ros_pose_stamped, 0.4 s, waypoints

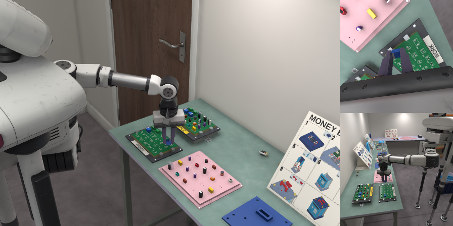R 710 50 65, 0 -1 -100, -81 58 0, 18. Base. Camera -142 -839 953, 59 61 -53, 72 -69 1
pose: {position: {x: 0.7099, y: 0.0505, z: 0.0652}, orientation: {x: 0.456, y: -0.890, z: 0.002, w: 0.003}}
gripper: {position: 0.0180}
base: {forward: 0.0000, left: 0.0000, turn_left: 0.000}

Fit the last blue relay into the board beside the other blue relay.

pose: {position: {x: 0.7284, y: 0.1407, z: 0.0650}, orientation: {x: 0.043, y: -0.999, z: 0.001, w: 0.001}}
gripper: {position: 0.0000}
base: {forward: -0.0001, left: -0.0001, turn_left: 0.000}
